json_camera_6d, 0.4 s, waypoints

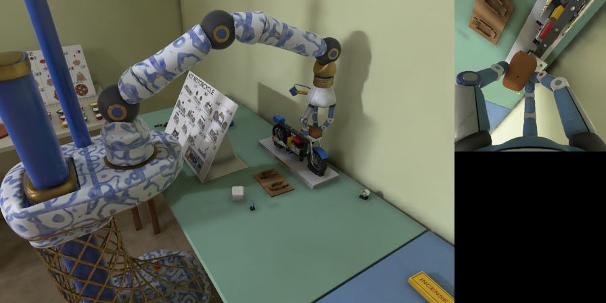R 298 -79 1010, 3 84 54, 85 -31 43, 25, tips 0 -48 146, 6 3 146, -7 3 146. Base. Camera 674, -3 -84 -54
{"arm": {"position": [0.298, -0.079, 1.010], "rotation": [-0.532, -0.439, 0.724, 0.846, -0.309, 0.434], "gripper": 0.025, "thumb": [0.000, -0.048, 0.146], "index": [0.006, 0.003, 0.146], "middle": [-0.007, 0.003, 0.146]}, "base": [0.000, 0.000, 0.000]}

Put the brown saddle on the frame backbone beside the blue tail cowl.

{"arm": {"position": [0.263, -0.126, 1.096], "rotation": [-0.471, -0.454, 0.756, 0.881, -0.277, 0.383], "gripper": 0.010, "thumb": [0.000, -0.032, 0.144], "index": [-0.001, -0.007, 0.140], "middle": [0.002, -0.009, 0.139]}, "base": [0.000, 0.000, 0.000]}
